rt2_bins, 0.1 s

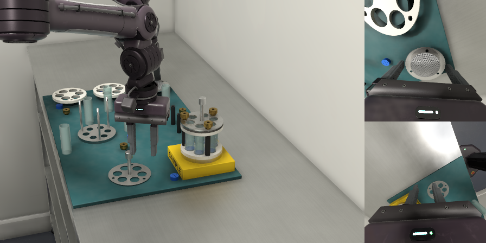R 450 -336 132, -1 0 -100, -89 46 0, 36. L 637 238 38, 11 -6 -99, 51 86 0, 110. Base. Camera 173 -1420 748, 29 85 -44, 95 -32 0

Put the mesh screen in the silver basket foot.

0 128 128 128 128 128 128 173 128 128 128 128 128 128 35 128 128 128
